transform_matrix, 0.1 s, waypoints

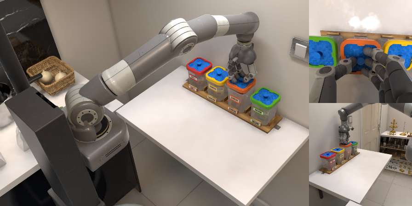R 762 -157 188, 0 0 -100, 2 100 0, 18, tips 0 -21 175, 30 15 177, 0 20 178, -30 13 177. Camera -301 -829 1193, 46 58 -67, 71 -70 -11
matrix: -1.000 0.017 0.000 0.762 0.017 1.000 0.001 -0.157 0.000 0.001 -1.000 0.188; gripper: 0.018; thumb: 0.000 -0.021 0.175; index: 0.030 0.015 0.177; middle: 0.000 0.020 0.178; ring: -0.030 0.013 0.177

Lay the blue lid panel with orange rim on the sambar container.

matrix: -1.000 0.018 -0.001 0.761 0.018 1.000 0.001 -0.159 0.001 0.001 -1.000 0.174; gripper: 0.004; thumb: 0.000 -0.016 0.173; index: 0.030 0.016 0.177; middle: 0.000 0.015 0.176; ring: -0.030 0.014 0.177
